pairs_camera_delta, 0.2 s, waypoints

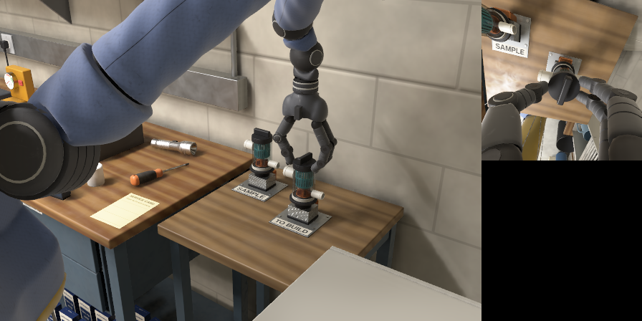R 156 -2 1294, 2 91 42, 88 18 -44, 51, tips 0 -35 176, 15 39 178, -15 38 178. Camera 726, -2 -90 -43

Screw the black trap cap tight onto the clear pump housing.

position x=+0 y=-1 z=+0 rotation rx=+0.2 ry=+12.6 rz=+6.0 grip=-15 thumb thumb_x=+0 thumb_y=+14 thumb_z=-4 index index_x=+0 index_y=-12 index_z=-2 middle middle_x=+0 middle_y=-12 middle_z=-2
